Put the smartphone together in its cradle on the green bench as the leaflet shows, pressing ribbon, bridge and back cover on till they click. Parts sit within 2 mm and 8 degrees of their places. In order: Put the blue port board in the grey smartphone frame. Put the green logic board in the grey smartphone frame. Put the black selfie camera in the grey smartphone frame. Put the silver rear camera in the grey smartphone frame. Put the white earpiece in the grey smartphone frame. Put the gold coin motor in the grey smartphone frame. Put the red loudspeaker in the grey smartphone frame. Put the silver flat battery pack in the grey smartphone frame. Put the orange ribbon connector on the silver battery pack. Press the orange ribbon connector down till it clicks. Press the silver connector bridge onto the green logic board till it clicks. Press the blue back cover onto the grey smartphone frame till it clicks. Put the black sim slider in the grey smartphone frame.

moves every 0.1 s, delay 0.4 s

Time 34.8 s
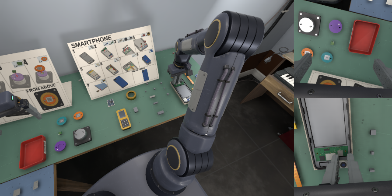C555 R540647384499600499407499463014e545540323 L391606301500600500413500451110e415530228

hold
R499499498
hold
hold
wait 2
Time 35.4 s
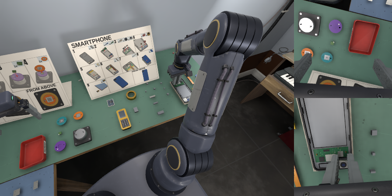C555 R540647384499600499407499463014e545540323 L391606301500600500413500451110e415530228

R500500499
R500501499
R500502499
R500502499
R500502499
hold
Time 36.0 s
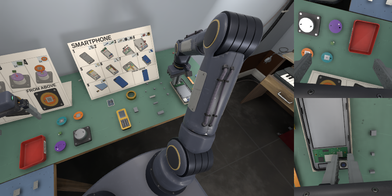C555 R539647384499600499407499463014e545540323 L391606301500600500413500451110e415530228

hold
hold
R500499499501500500514
R500499499501500500505
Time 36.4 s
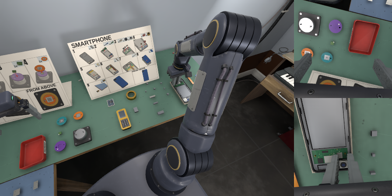C555 R540649384499600499407499463014e545540324 L391606301500600500413500451110e415530228

hold
hold
hold
R500496499
R500492499
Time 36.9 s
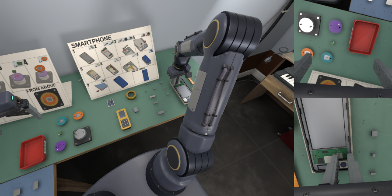C555 R539649384499600500407500463028e545540324 L391606301500600500413500451110e415530228

R500488499
R500484499
R500476499
R500471499
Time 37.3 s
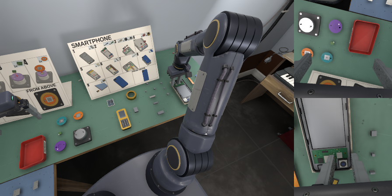C555 R539648384499600500407499463028e545540323 L391606301500600500413500451110e415530228

R500474499
R500481499
R500491500
R500497500
